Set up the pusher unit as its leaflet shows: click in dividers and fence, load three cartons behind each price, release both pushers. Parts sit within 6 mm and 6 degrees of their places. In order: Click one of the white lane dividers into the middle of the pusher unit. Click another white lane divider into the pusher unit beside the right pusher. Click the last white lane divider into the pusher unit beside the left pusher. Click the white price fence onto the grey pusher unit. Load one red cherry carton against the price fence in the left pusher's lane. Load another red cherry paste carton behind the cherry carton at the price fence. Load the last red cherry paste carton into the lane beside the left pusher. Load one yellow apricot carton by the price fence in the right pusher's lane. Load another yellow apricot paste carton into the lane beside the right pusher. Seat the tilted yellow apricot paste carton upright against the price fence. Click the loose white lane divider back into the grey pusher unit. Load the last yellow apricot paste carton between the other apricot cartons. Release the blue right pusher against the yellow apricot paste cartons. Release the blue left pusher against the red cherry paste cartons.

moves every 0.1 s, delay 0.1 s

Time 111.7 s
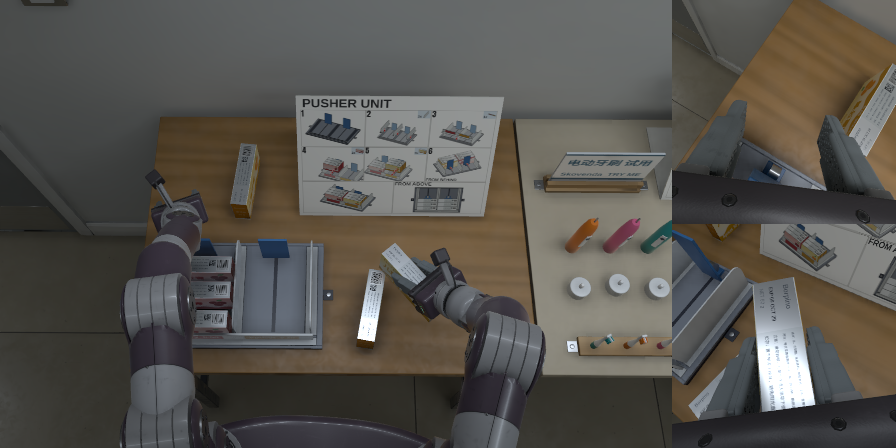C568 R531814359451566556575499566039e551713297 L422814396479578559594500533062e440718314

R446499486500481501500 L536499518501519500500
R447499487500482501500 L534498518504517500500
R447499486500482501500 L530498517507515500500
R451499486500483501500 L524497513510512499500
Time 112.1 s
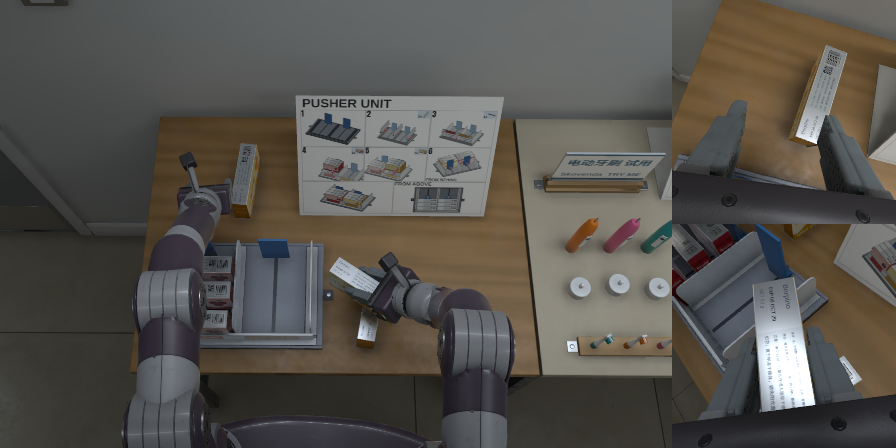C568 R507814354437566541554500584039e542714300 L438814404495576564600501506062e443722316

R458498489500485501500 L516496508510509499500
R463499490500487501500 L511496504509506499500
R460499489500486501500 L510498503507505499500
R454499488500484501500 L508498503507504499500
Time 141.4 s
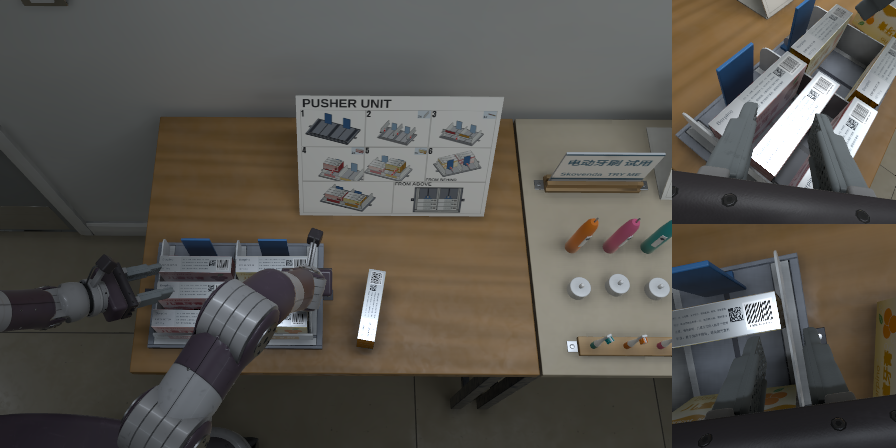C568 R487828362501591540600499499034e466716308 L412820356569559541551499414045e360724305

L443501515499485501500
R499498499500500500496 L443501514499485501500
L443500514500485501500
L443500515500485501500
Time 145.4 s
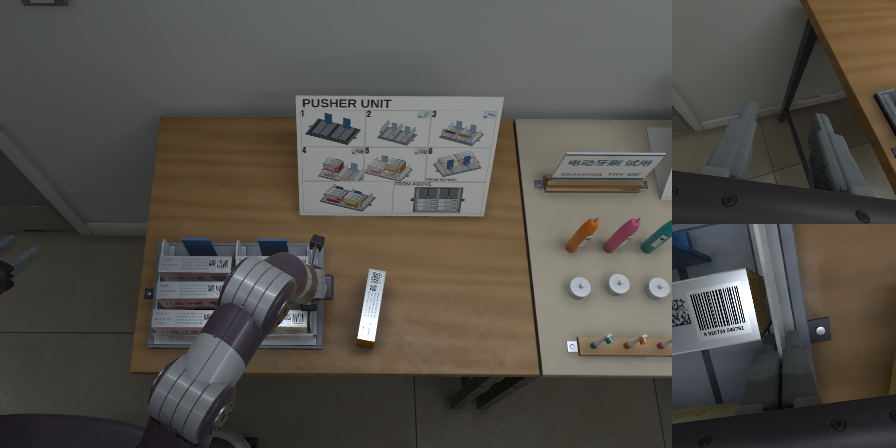C568 R488847360502597526600498499007e472728321 L343820374533562572591500459045e331721306

R500508499
hold
hold
R500502499500500500500 L501499500
R500497499
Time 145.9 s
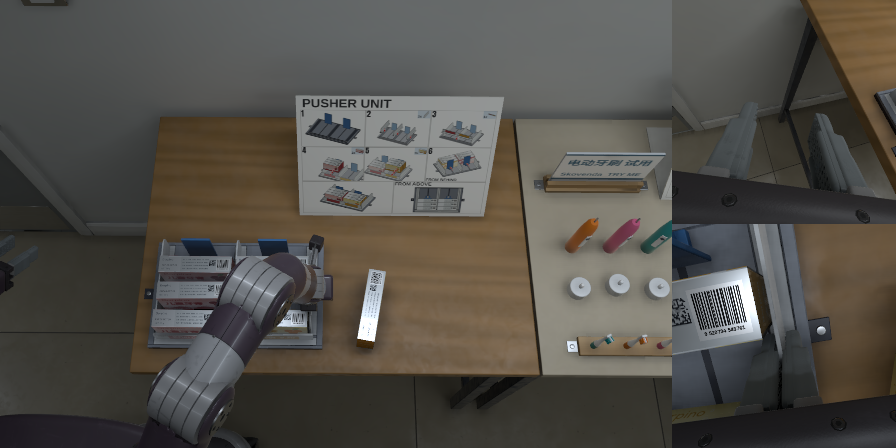C568 R488847360502597525600498499006e472728321 L343820374533562572591500459045e331721306

R500496499
hold
hold
hold
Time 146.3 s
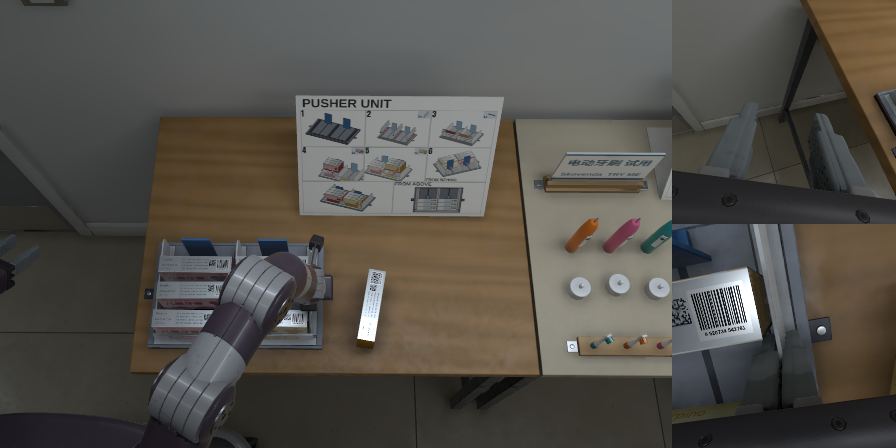C568 R488847360502597525600498499006e471728321 L344820374533562572591500459045e331721306

R501497499500500499529
R501498499
R500498499
hold
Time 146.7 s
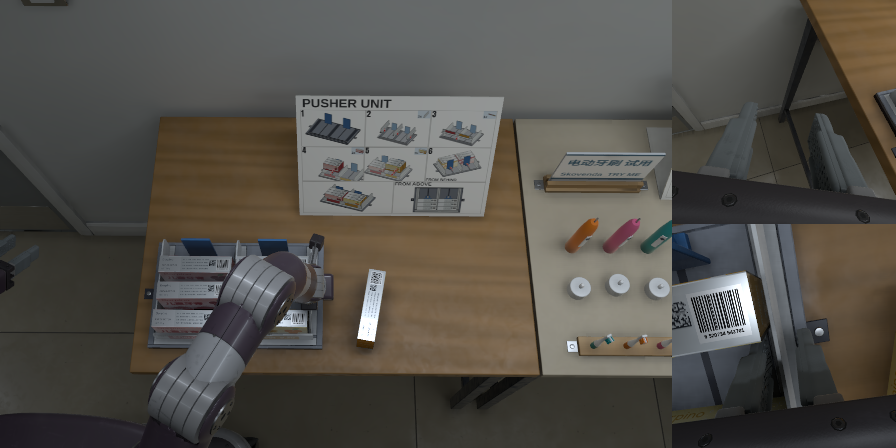C568 R488846360503597525600497499036e471728321 L343820374533562572591500459045e331721306

R499500499
hold
hold
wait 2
R499491499
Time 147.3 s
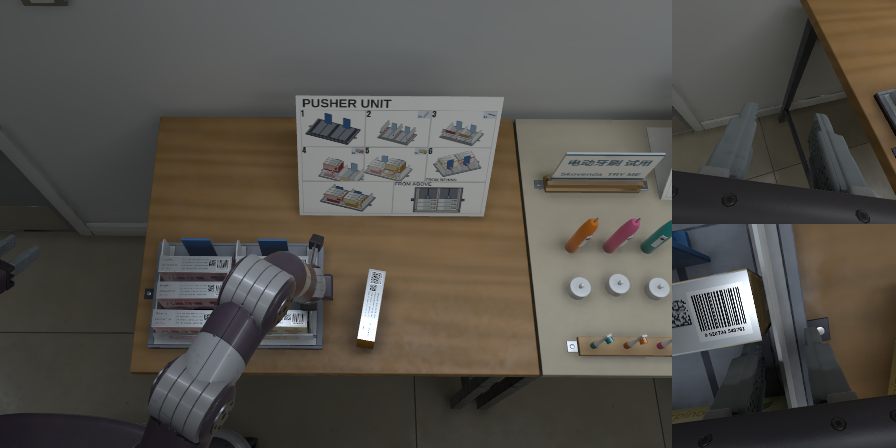C568 R488846360503597525600497499035e471728321 L344820374533562572591500459045e331721306

R500481499
R500471499
R500464498501500500500
R502458496502501500500
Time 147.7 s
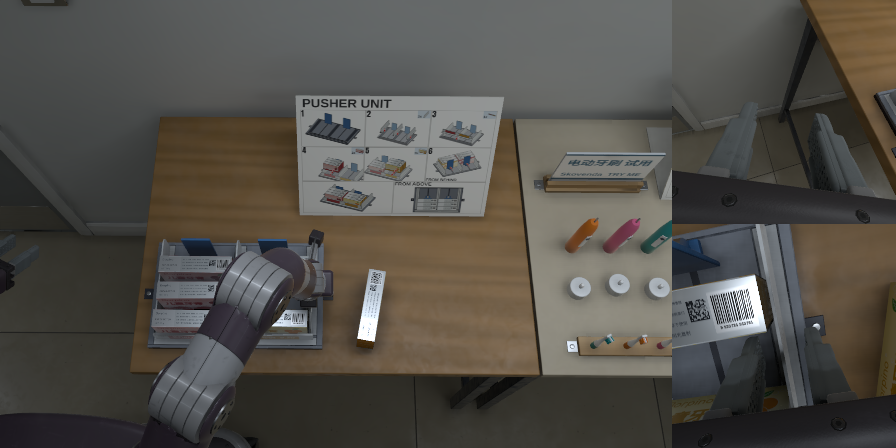C568 R488839360503597525600497499035e471720320 L344820374533562572591500459045e331721306

R506455493503501501500
R512458489507502501500
R517465485511503501500
R522479481514504500500
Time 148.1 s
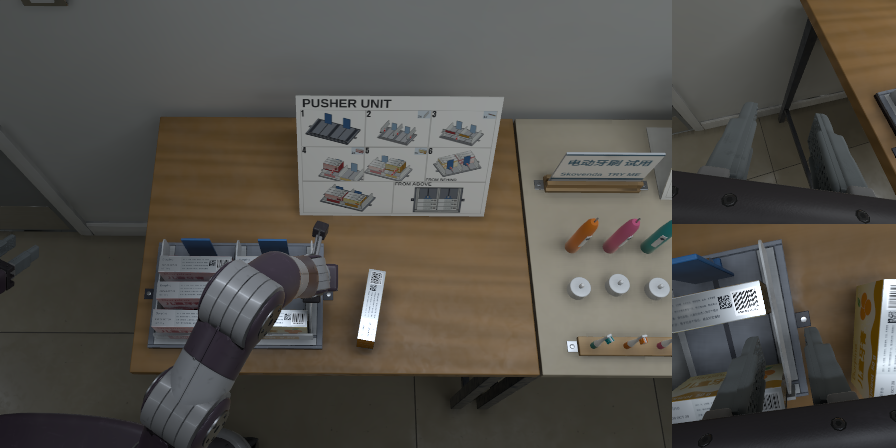C568 R491820358503595532600497497035e469706310 L343820374533562572591500458045e331721306

R525491479516504500500
R526496478517504499500
R527497478517505498500
R527497478516505498500
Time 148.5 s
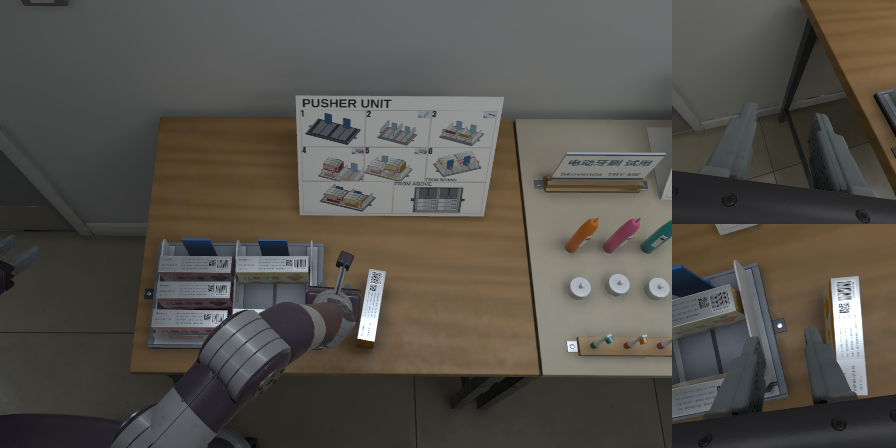C568 R502814349506585553600499491035e471707294 L344820374533562572591500458045e331721306

R526496478516504498500
R523496480514504498500
R520497482512504498500
R515497486509502498500
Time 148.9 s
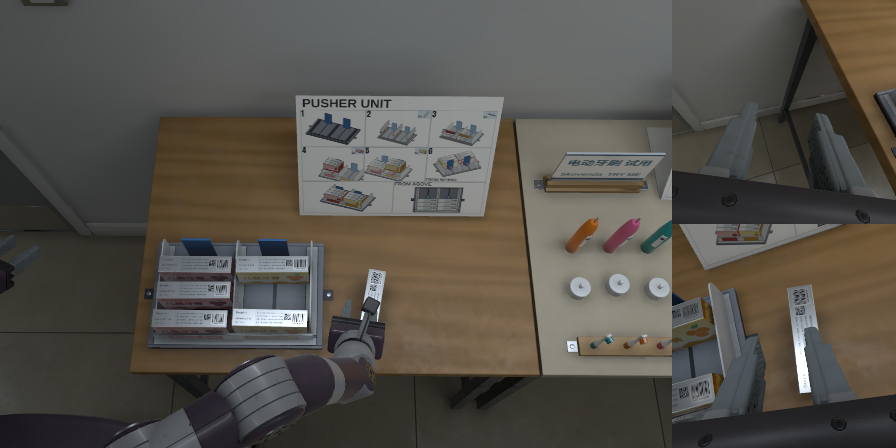C568 R513813339512570571599500484035e476713282 L344820374533562572591500458045e331721306

R510498491507502499500
R505499495
R501499498
hold
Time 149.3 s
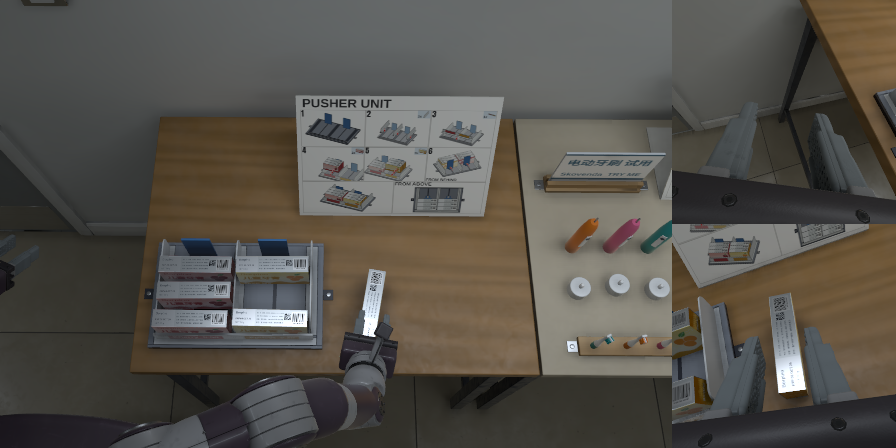C568 R518812335515561577598500481035e480716278 L344820374533562572591500459045e331721306

hold
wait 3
R499499500
hold
hold
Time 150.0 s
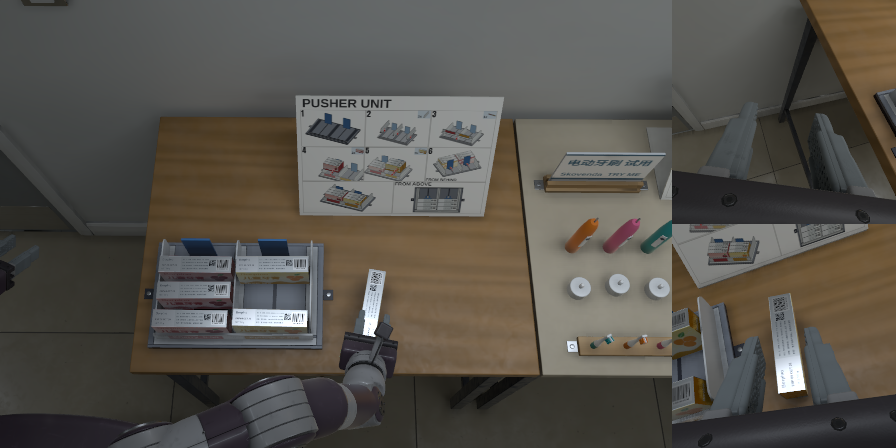C568 R518812335515562577598500481035e480716278 L344820374533562572591500459045e331721306

hold
R500510507500500500520
R501520516
R502527522
R502531525
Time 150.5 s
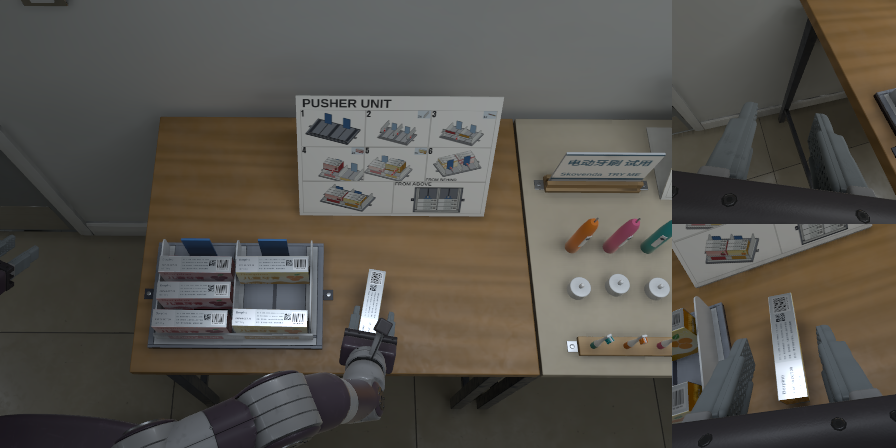C568 R519817339515562577598500481055e481720281 L343820374533562572591500459045e331721306

R502533525
R501533522
R501530517
R501525511
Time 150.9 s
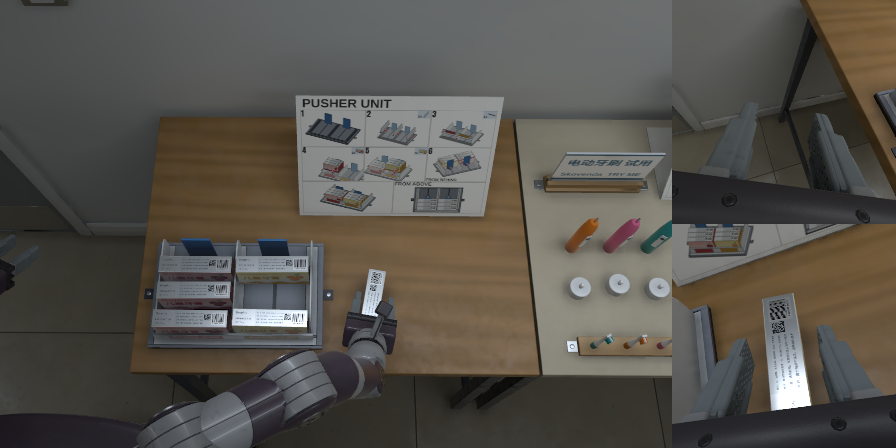C568 R520831350514562577598500482055e486734290 L344820374533562572591500459045e331721306

R500518506500501499500
R499511503
R499504501
hold
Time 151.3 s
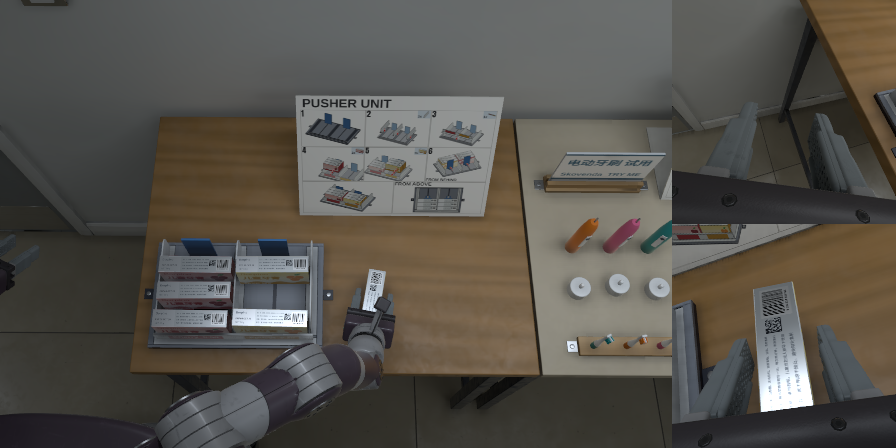C568 R521840354515562577598500481055e487742294 L344820374533562572591500459045e331721306

R500499499
hold
R500499499500500500496
hold
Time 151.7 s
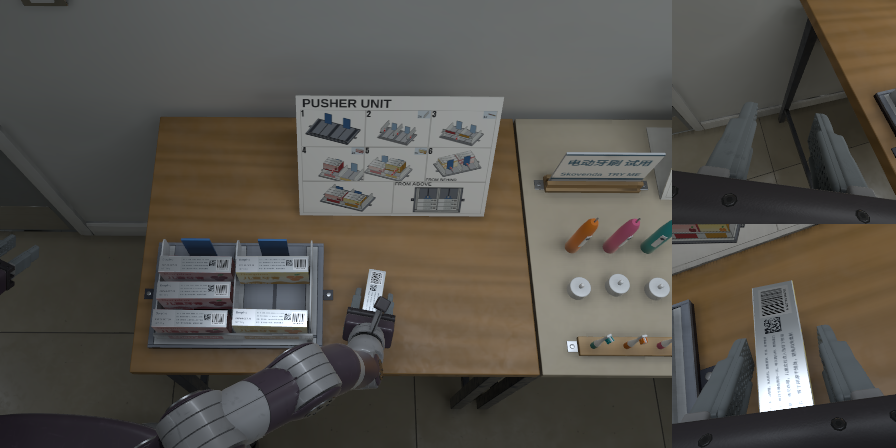C568 R521841354515562577598500481054e487743294 L344820374533562572591500459045e331721306

R499499499500500500496
hold
R499499499500500500496
hold
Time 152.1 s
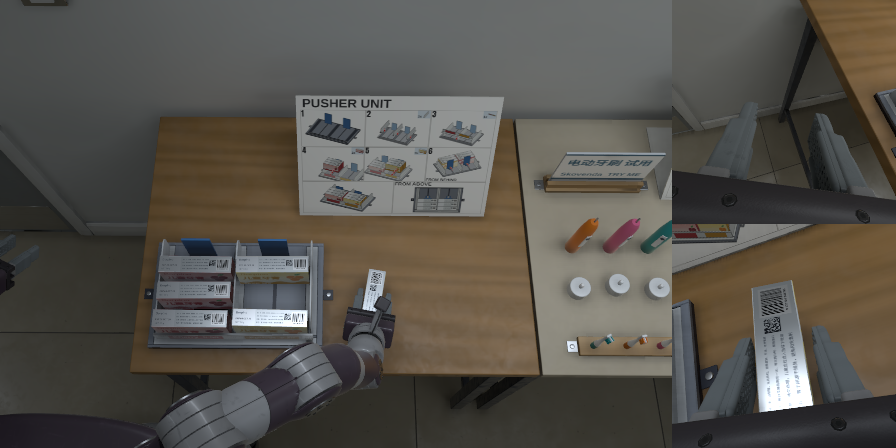C568 R521841354515562577598500481043e487743294 L344820374533562572591500459045e331721306

R499498499500500500496
hold
R500499499501500500496
hold
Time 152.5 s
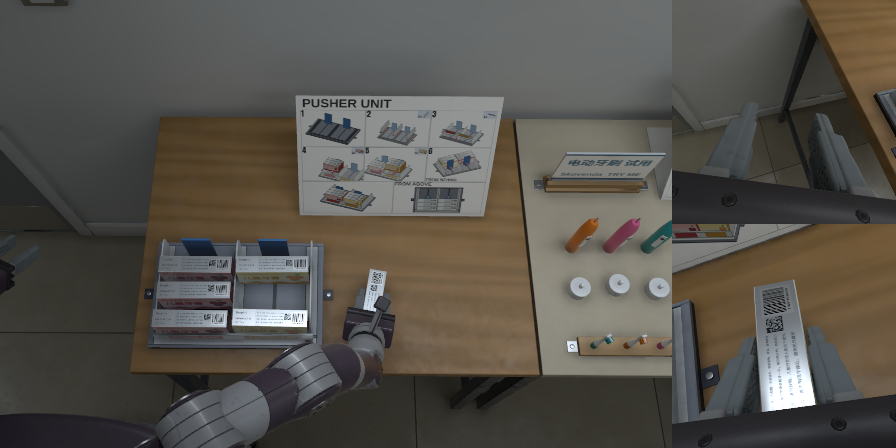C568 R521841354515562577598500481040e487742294 L344820374533562572591500459045e331721306

R499497499500500500496
R499489499500500500505
R499479499
R498468500499501500500
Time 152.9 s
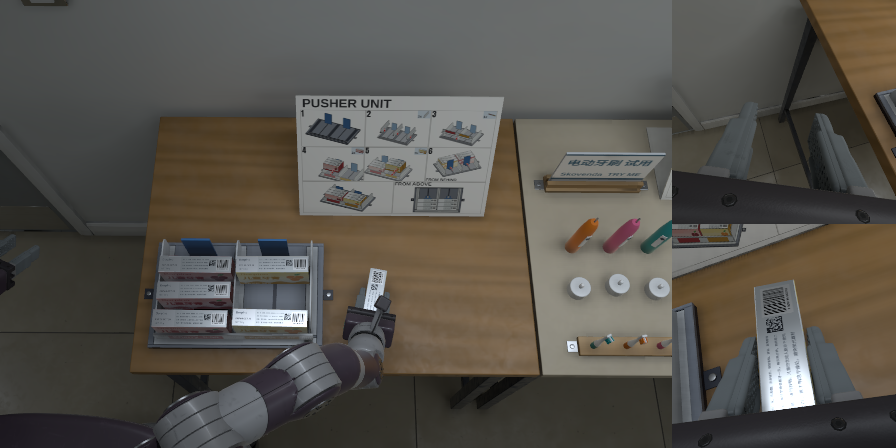C568 R521838354515562577598500481039e487741293 L344820374533562572591500459045e331721306

R496460501497503500500
R492459502493506502500
R487462504490510503500
R485472504488512504500
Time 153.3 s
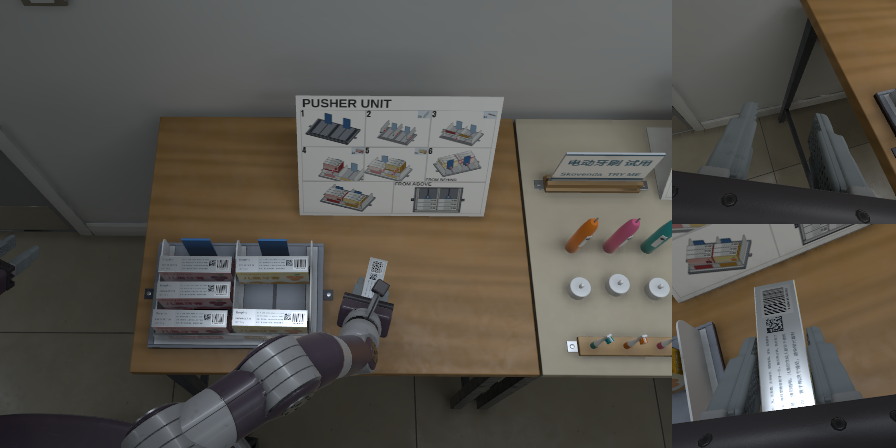C568 R518821355520568571596500473039e480725292 L344820374533562572591500459045e331721306

R484483504487513505500
R484491505488514505500
R483496505490515505500
R481498505492516504500
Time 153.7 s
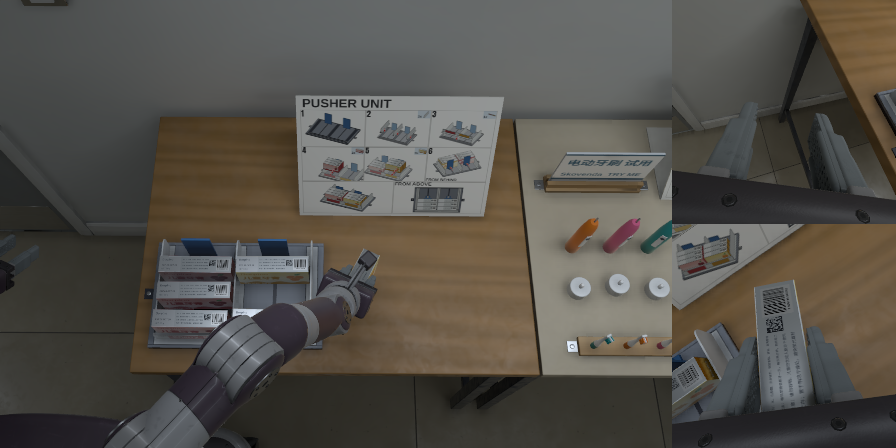C568 R512815357528580553588500453039e469713296 L344820374533562572591500459045e331721306

R479499505494516503500
R479499504499515501500
R481499502503514497500
R483499500505513495500e474522483
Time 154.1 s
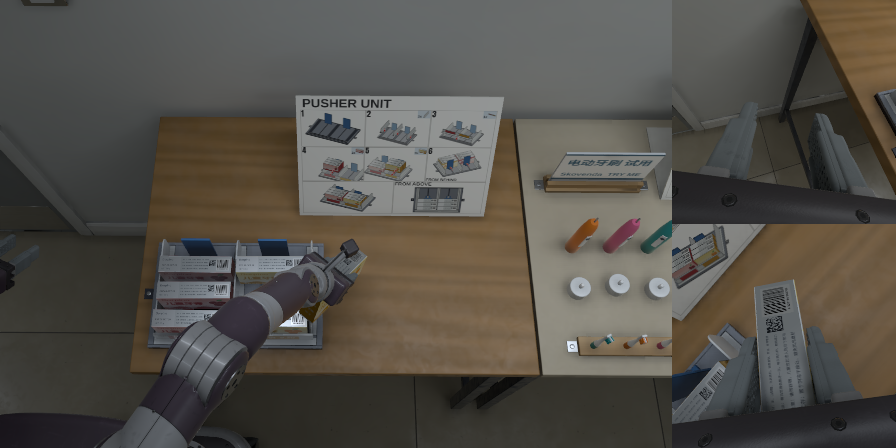C568 R503815360537583541574500433039e457717295 L343820374533562572591500459045e331721306

R485500498505512494500e484506496
R486500500506511492500e487502502
R485498499507512491500e486502505
R482497498508513490500e485502508
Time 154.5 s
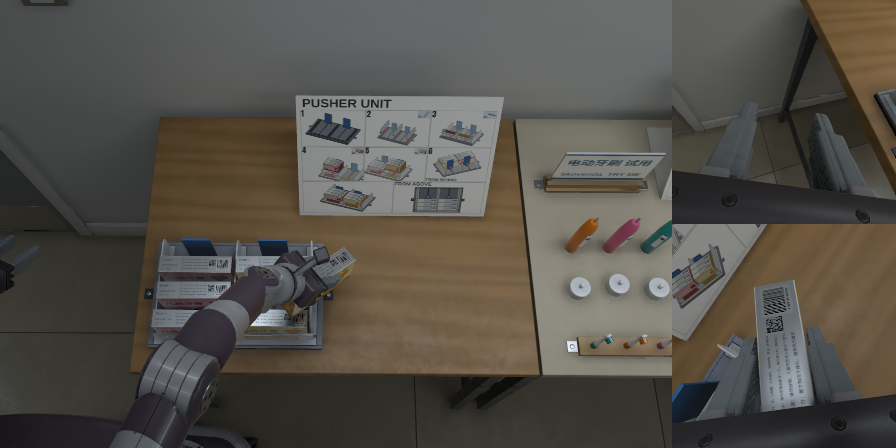C568 R496814360554574540561499421039e448723291 L343820374533562572591500459045e331721306

R479497495507515490500
R477497493505516491500
R473498490502517494500
R470499488501519498500
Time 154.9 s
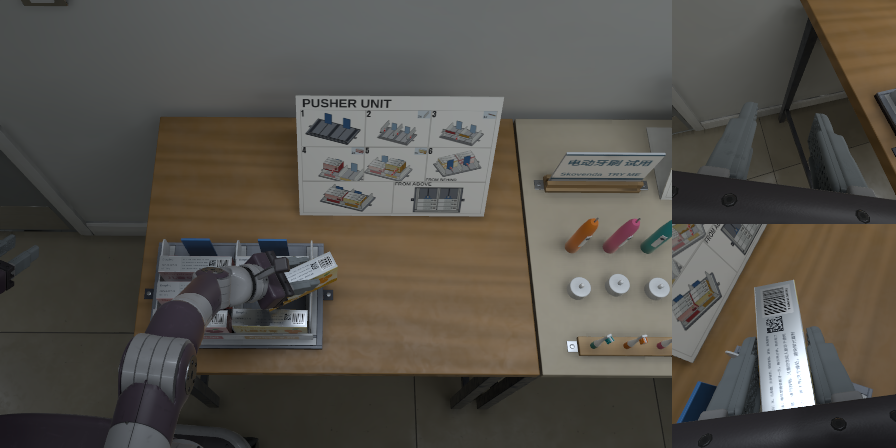C568 R486813358572562532541500409039e440725294 L343820374533562572591500459045e331721306

R468500487500519500500
R468500486499519500500
R471500487499518500500
R475501489500515501500
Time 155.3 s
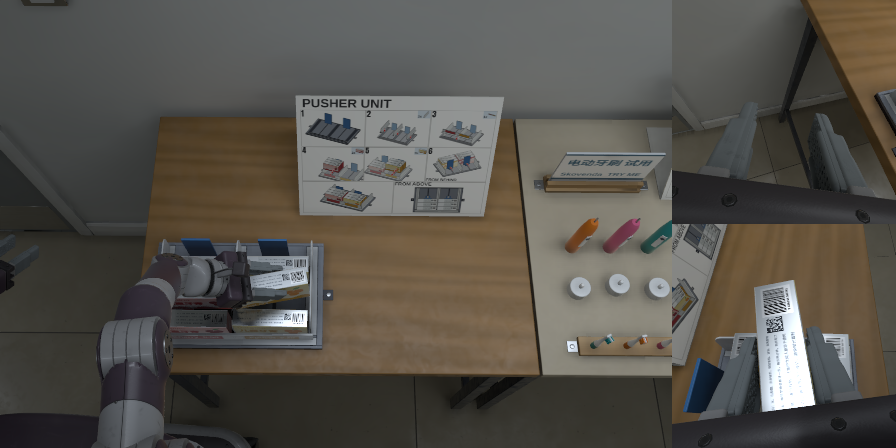C568 R472812353579561511514500401039e432726300 L343820374533562572591500459045e331721306

R481501491500511501500
R487500493499508501500
R494500496
hold
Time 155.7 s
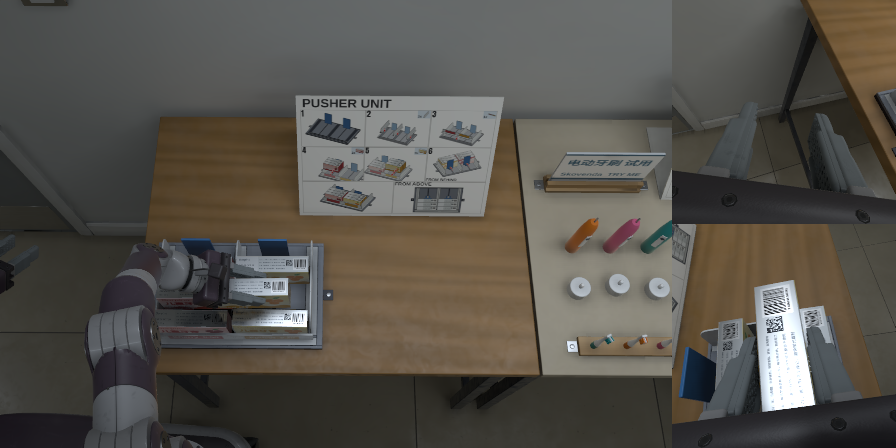C568 R464813350579561499499500400039e427728304 L343820374533562572591500459045e331721306

R500500499
hold
R502500500
R512502507501500502500
R520503513501500503500
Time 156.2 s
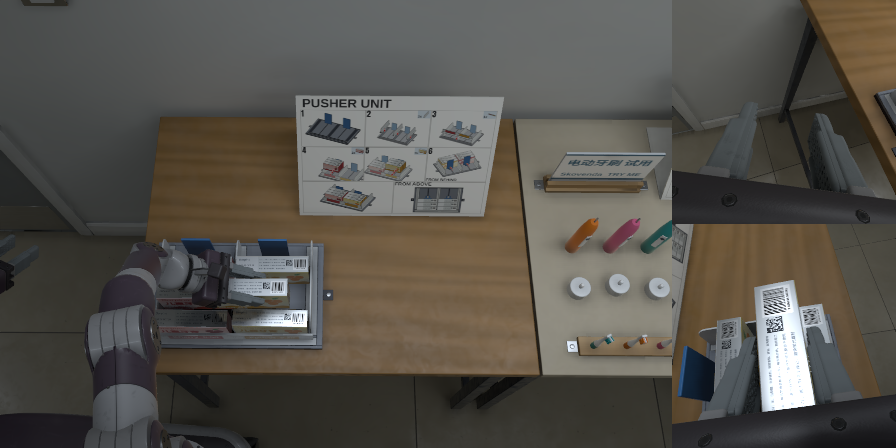C568 R464813350579561499499500400039e427728305 L343820374533562572591500459045e331721306

R519503512501500502500
R514504508501500502500
R508511503501500503500
R503517500500500503500
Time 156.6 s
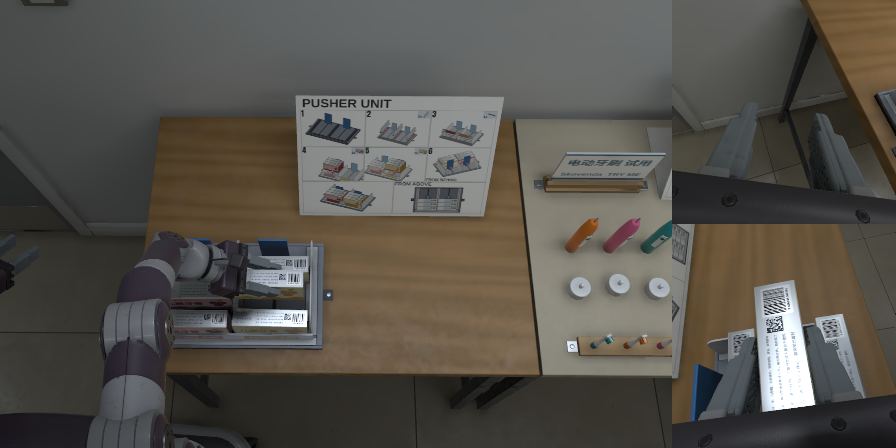C568 R472815356577564499498501400039e431729308 L343820374533562572591500459045e331721306

R501516499500500503500
R502513499
R503510499
R502508499501500499500
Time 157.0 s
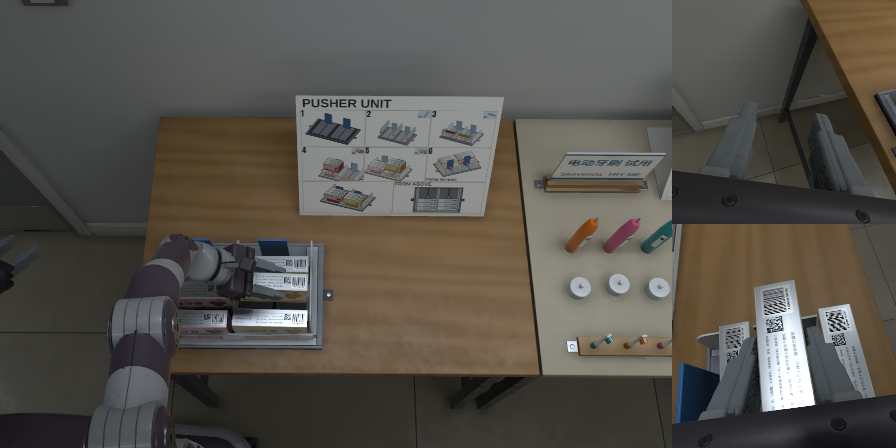C568 R473822356574567499498500400039e432733310 L343820374533562572591500459045e331721306

R499515498501500497500
R497522499500499496500
R497524500500499496500e494519516 Le500500499
R498522499
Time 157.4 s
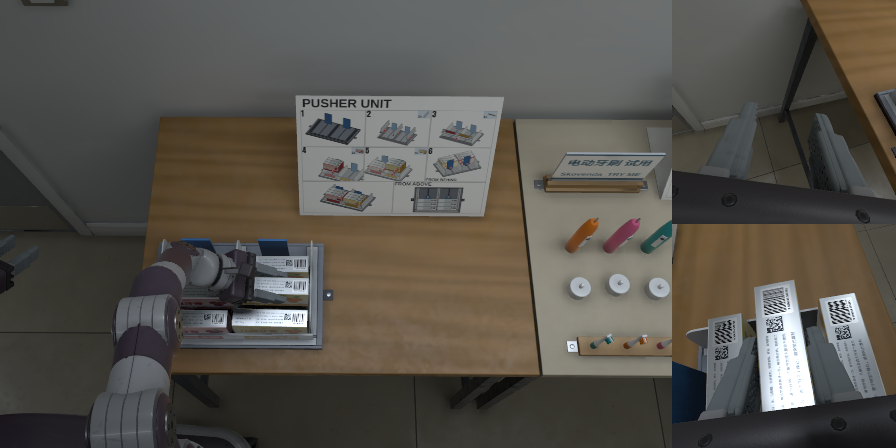C568 R473829356577564499498501400039e431740313 L343820374533562572591500459045e331721306

R499516498500500499500
R499508499
R500502499
hold
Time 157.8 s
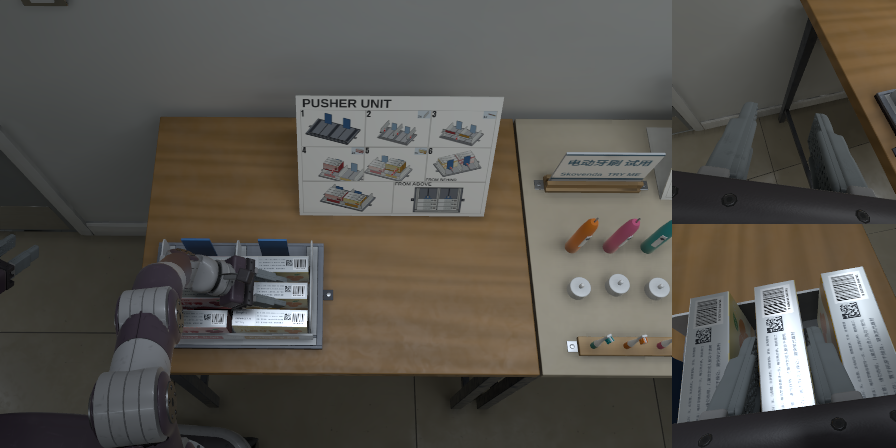C568 R472837356579562499498500400039e430745317 L343820374533562572591500459045e331721306

R500500499
hold
R500500499500500501510
R500500499500500501505
R500500499500500500500
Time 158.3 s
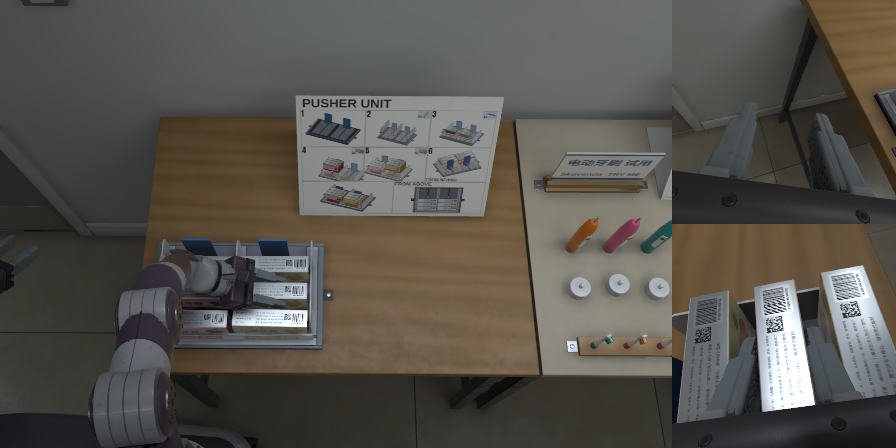C568 R472837356578562499499501400047e430745317 L343820374533562572591500459045e331721306

hold
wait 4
R501499499
R502499498
R501499498
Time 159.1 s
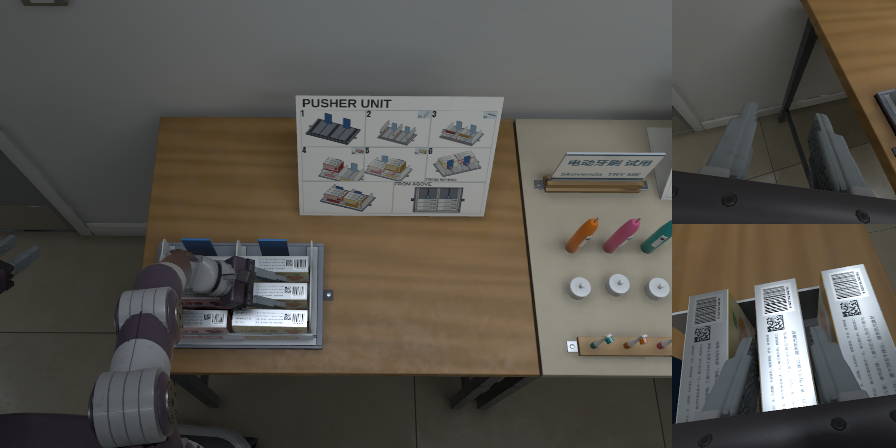C568 R472837356578562499499501400044e430745317 L343820374533562572591500459045e331721306

hold
hold
R500491499
R500482500
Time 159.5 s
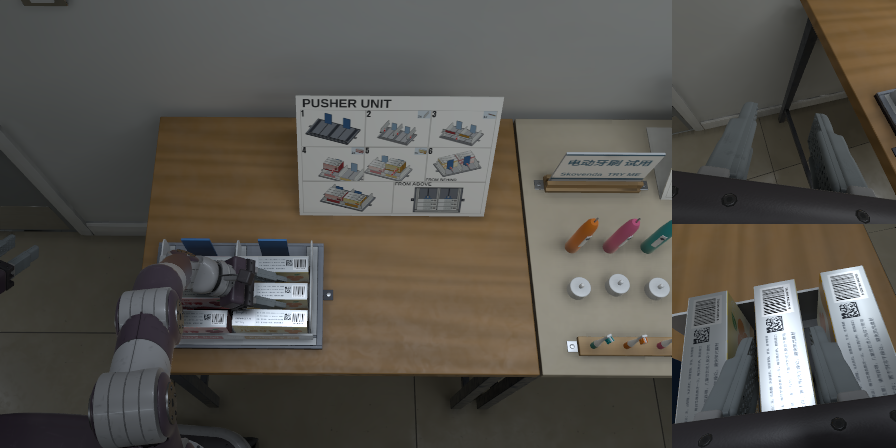C568 R473837356578562499499501400044e430745317 L343820374533562572591500459045e331721306

R500473501
R499466503
R496463511500500499500
R492466521500500498500
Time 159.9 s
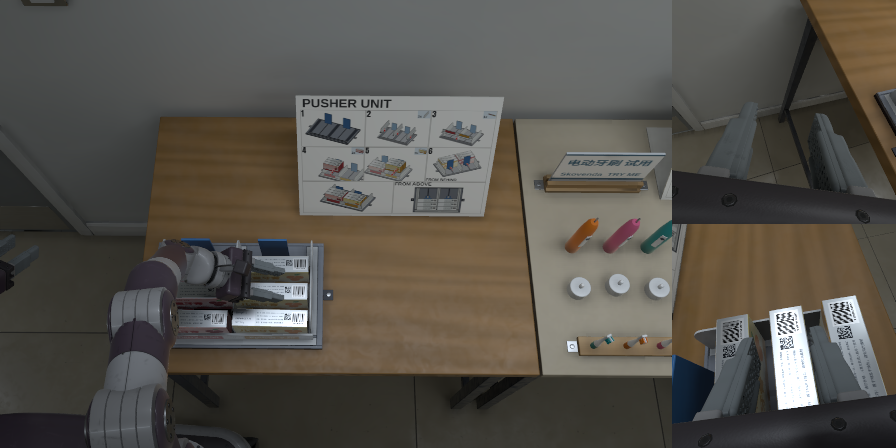C568 R472824357578562500499501400044e430736314 L343820374533562572591500458045e331721306

R488479533500500498500
R485493540499501497500
R486499538499501497500
R488500533500500498500
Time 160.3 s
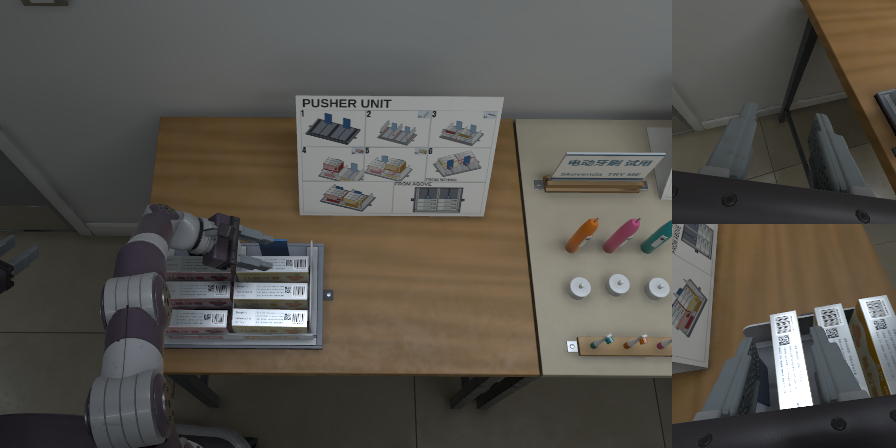C568 R466816372581559498498500400044e427737320 L343820374533562572591500459045e331721306

R491499524501499498500
R493499516
R497500508
hold
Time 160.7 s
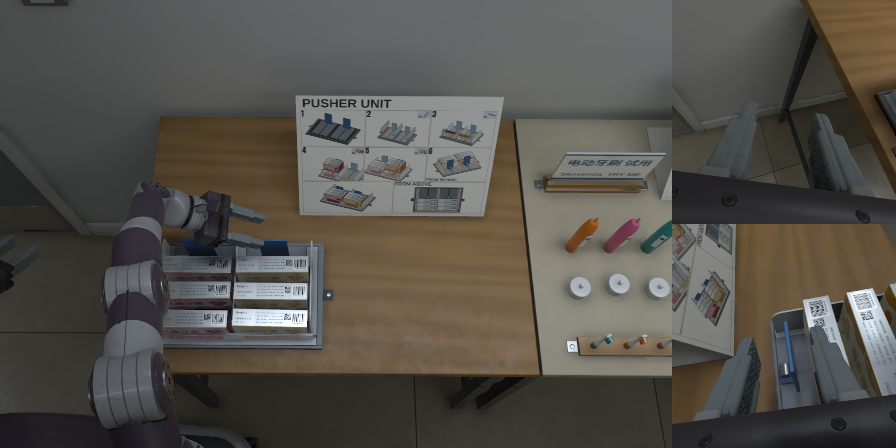C568 R462816382582557498498500400044e424744326 L343820374533562572591500459045e331721306

hold
R500499499
R502499499500500500496
R511501498
R520505497500499500496
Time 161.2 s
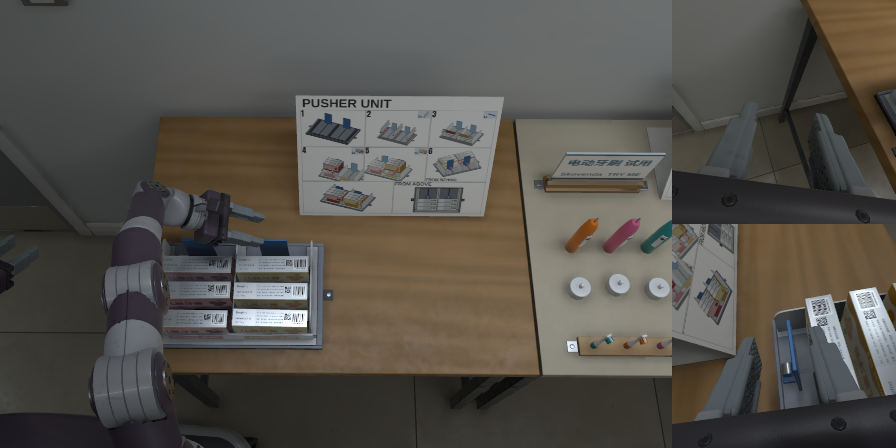C568 R463816382582557499498500400040e424745327 L343820374533562572591500459045e331721306

R517516497
R509525498500500500496
R503523499
R500516498501500500496
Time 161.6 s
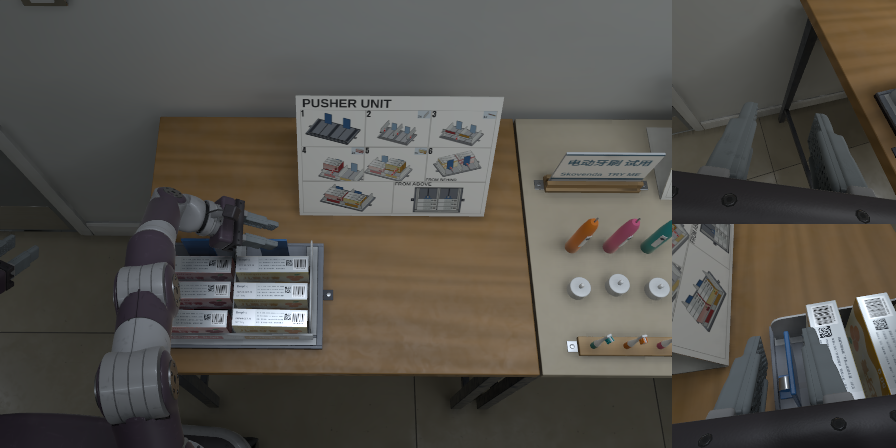C568 R469823382582557499499500400032e427749328 L343820374533562572591500459045e331721306

R500507495
R500501492500499500496
R500499488
R500499485500500500496
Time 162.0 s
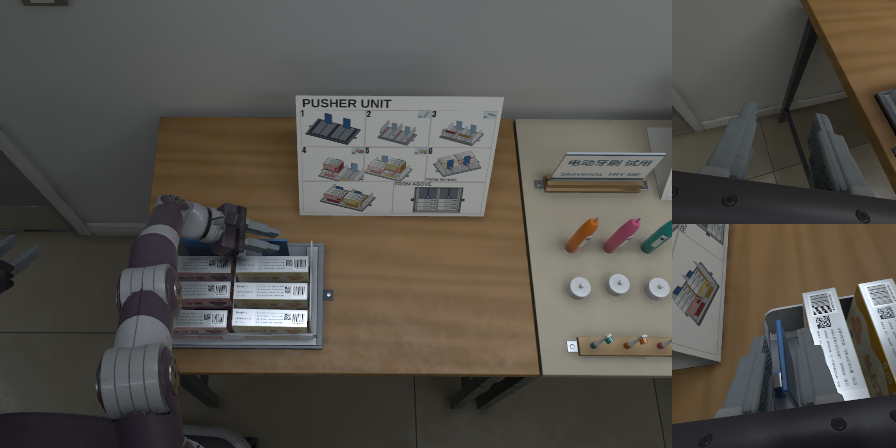C568 R469828380582557499499500400024e427751327 L343820374533562572591500459045e331721306

R500499481
R500499478
R500499478
R501499479
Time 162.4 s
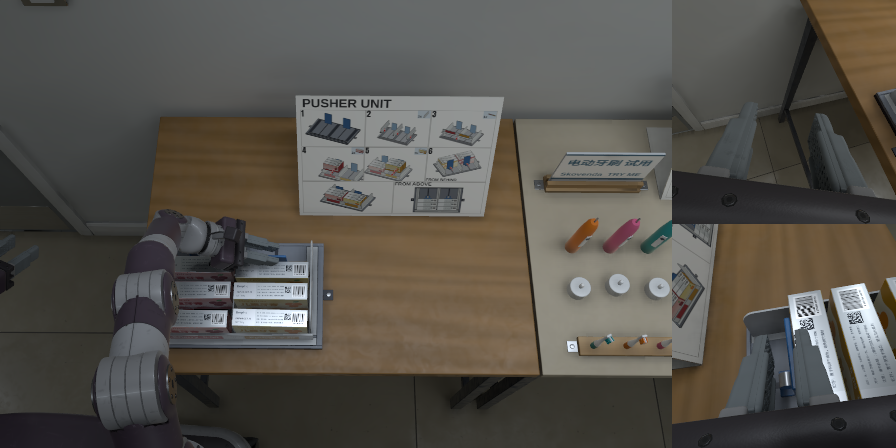C568 R469828372582557500499500400020e427747323 L343820374533562572591500458045e331721306

R501499481
R500499485
R500499492
hold
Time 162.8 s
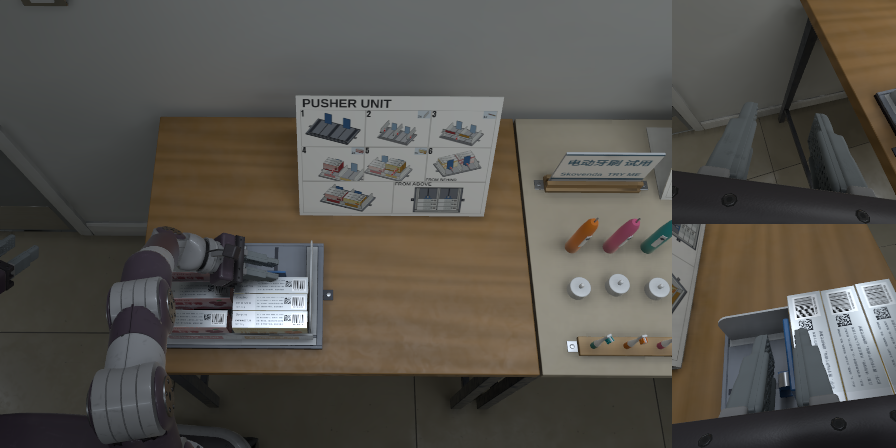C568 R469828365582557500500500400020e427743320 L343820374533562572591500458045e331721306

hold
R501487499
R498476500
R486476505
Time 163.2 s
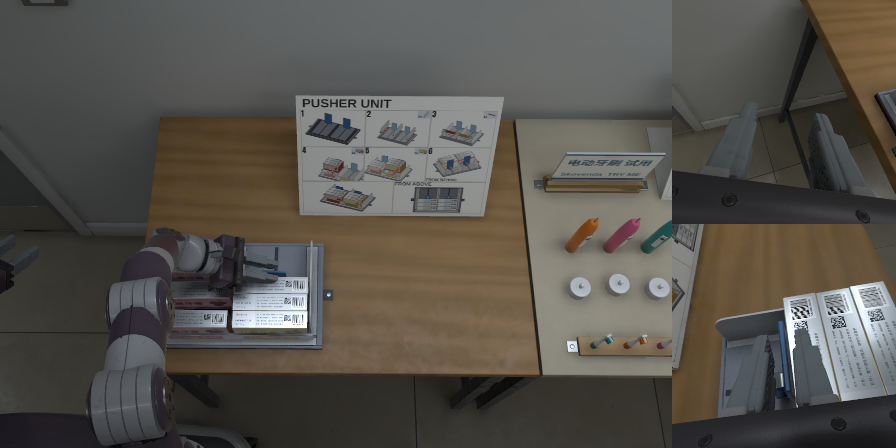C568 R469826364582557500499500400020e427741319 L343820374533562572591500459045e331721306

R472480512
R463488517
R458495519
R457499520
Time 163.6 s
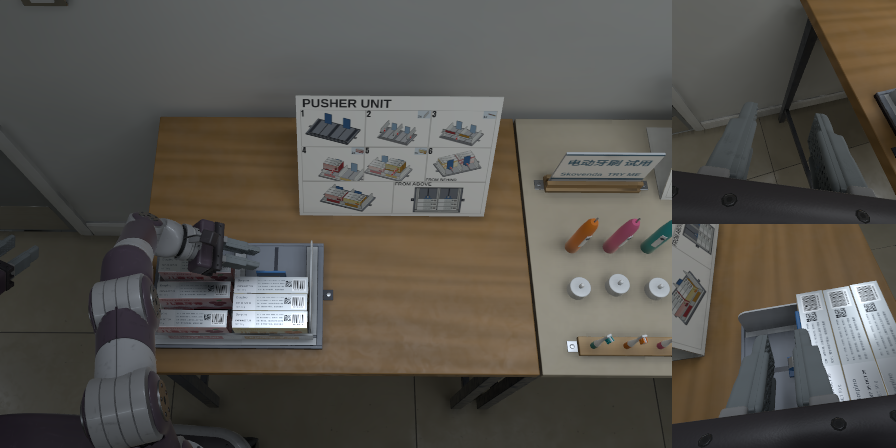C568 R458817369582557499499500400020e422738320 L343820374533562572591500459045e331721306

R457501519
R457503519
R459506518
R471515513
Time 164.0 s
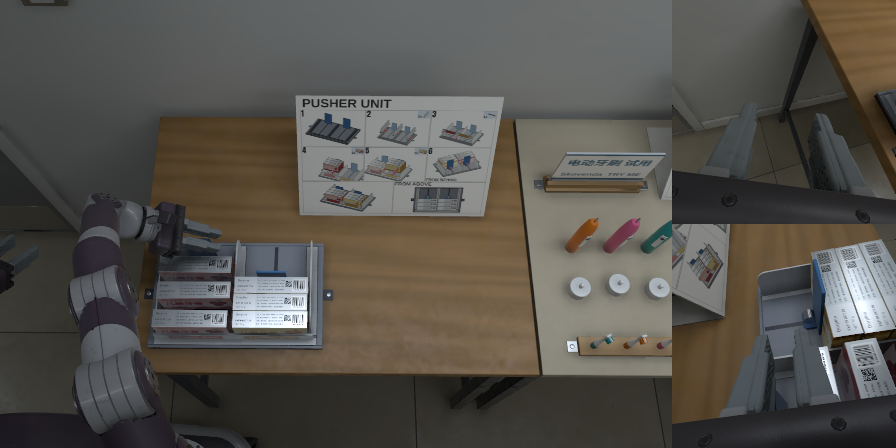C568 R438817378582557499499500400020e411747325 L343820374533562572591500459045e331721306

R485523507
R495522503
R500516499
R501508495
